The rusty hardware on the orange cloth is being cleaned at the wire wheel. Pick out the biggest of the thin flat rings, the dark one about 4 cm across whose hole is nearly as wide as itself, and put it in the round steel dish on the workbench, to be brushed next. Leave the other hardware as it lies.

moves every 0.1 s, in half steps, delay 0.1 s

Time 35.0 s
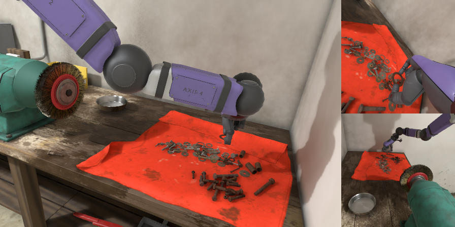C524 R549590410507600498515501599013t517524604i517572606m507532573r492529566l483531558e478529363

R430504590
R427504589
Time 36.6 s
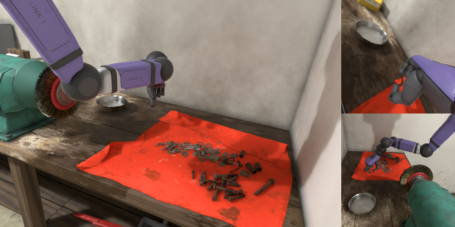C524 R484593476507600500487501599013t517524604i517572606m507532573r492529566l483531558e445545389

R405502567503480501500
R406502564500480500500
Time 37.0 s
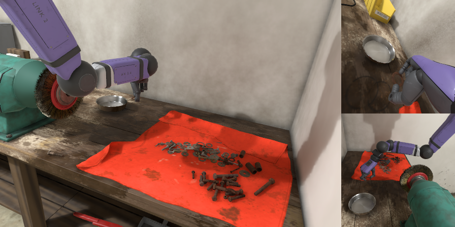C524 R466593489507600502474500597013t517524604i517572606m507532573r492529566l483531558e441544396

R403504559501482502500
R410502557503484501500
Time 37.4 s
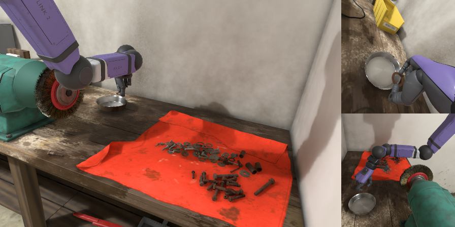C524 R447594502506600503463500593011t517525604i517570605m507532573r492529566l483531558e436543403

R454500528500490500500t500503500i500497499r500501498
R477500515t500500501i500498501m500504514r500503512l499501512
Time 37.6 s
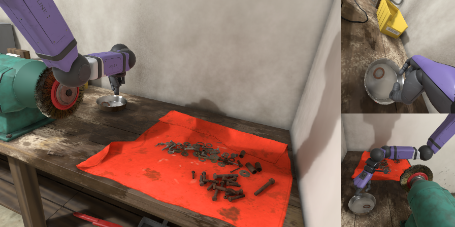C524 R440594506507600503459500591006t517528603i518567604m507532573r492529566l483531558e434542406

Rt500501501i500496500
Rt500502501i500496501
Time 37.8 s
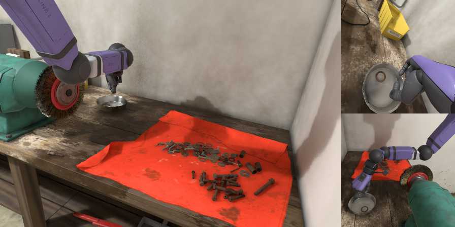C524 R437594508507600503456500590004t517530603i518566604m507533575r492529568l483531560e433541408

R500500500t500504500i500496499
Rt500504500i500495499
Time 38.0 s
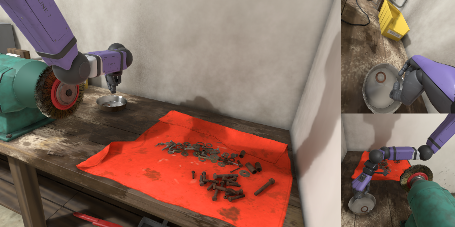C524 R437594508507600503457500590004t517530604i518563605m507536586r492532578l482532569e433541408

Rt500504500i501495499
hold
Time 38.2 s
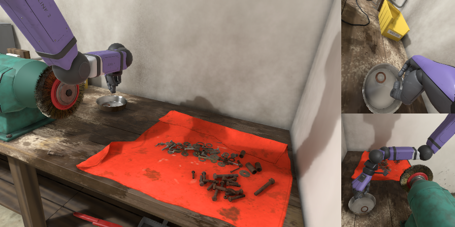C524 R436594508506600503457500590001t517533604i518561604m507536587r492532578l482532570e433541408

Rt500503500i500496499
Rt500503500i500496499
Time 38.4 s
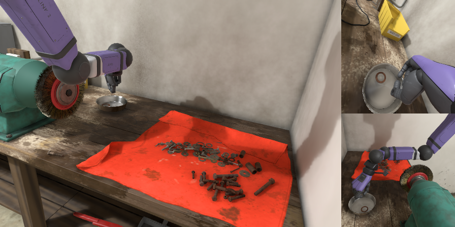C524 R436594508506600503457500590000t517535604i519558604m507536587r492532578l482532570e433541408

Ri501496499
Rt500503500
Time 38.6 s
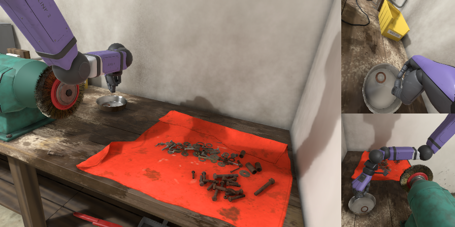C524 R437594508506600503457500590000t517537604i519555603m507536587r492532578l482532570e433541408

R502494496t500492500i498512502
R507486488t499484501i497521503
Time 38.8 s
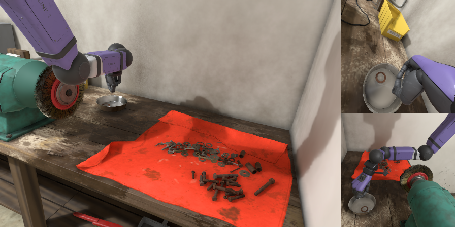C524 R436594508506600503457500590000t517538604i520554603m507536587r492532578l482532570e433541408

R512476478t498481502i496523502
R517466467t499487502i498514500
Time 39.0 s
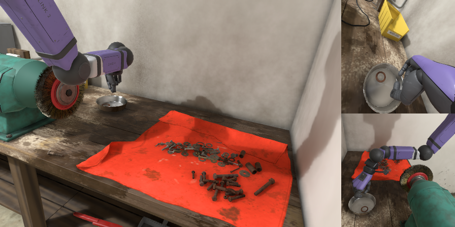C524 R437592507507600503456500590010t517528605i518568605m507536587r492532578l482532570e433541407

R519460463
R519460463
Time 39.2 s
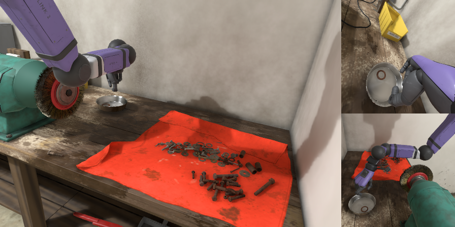C524 R439589503507600503457500590022t516519606i516577605m507536587r492532578l482532570e434542405

R515464468
R512472475
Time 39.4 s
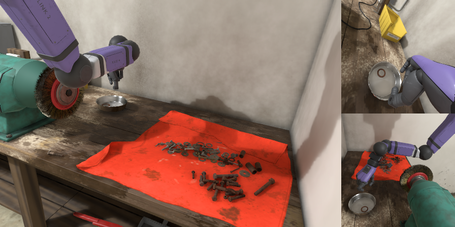C524 R441585499507600503457500590024t516519606i516578605m507536587r492532578l482532570e435542404

R507482486
hold
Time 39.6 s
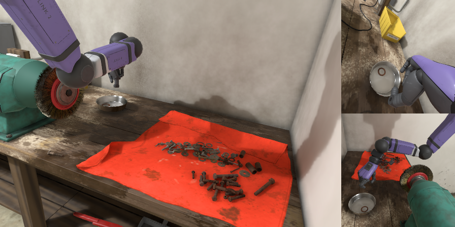C524 R442582497507600503457500590024t516518606i516578605m507536587r492532578l482532570e437542404

hold
hold
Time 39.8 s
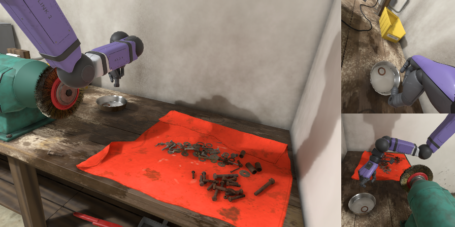C524 R442581497506600503457500590024t516518606i516578605m507536587r492532578l482532570e437542404

hold
R500500500
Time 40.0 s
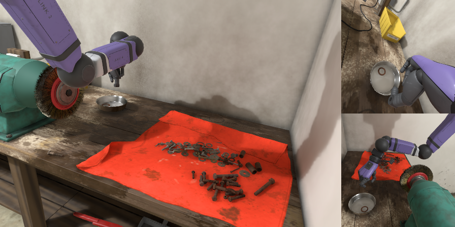C524 R442582497506600503457500590024t516518606i516578605m507536587r492532578l482532570e437542404

hold
hold
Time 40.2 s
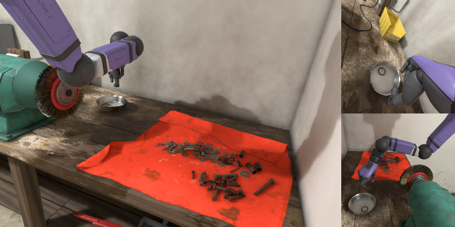C524 R442582497506600503456500590024t516518606i516578605m507536587r492532578l482532570e437542404

hold
hold
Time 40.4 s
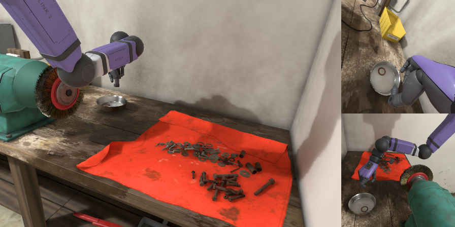C524 R442582497506600503456500590024t516518606i516578605m507536587r492532578l482532570e437542404

hold
hold
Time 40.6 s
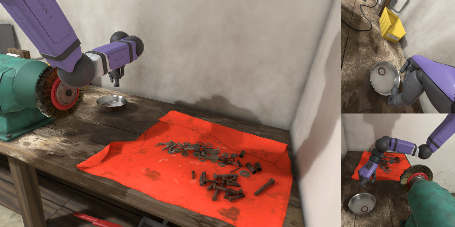C524 R442582497506600503456500590024t516518606i516578605m507536587r492532578l482532570e437542404

done
